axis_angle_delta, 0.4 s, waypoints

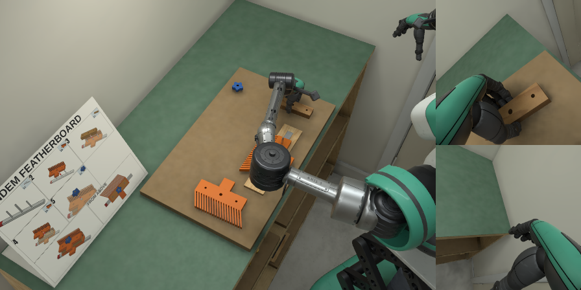R 477 -266 1087, -1 0 -100, 98 -18 -1, 96, tips 15 -12 123, 21 106 124, 4 106 125, -13 107 122, -28 104 102. L 593 66 897, 2 1 -100, -48 88 0, 33, tips 16 -21 124, 21 -69 126, 4 -69 125, -13 -68 122, -27 -68 109. Base. Camera -221 853 2109, 52 -32 -79, -52 -85 0

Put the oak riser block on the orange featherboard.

left position: -0.1 0.1 2.0; rotation: 0.02 0.06 -1.00 0.5; gripper: 1.6; thumb: 0.1 -2.4 -0.6; index: -0.1 1.1 -0.3; middle: 0.1 0.7 -0.2; ring: 0.0 0.3 -0.1; little: 0.0 0.2 0.0
base: 0.0 0.0 0.0
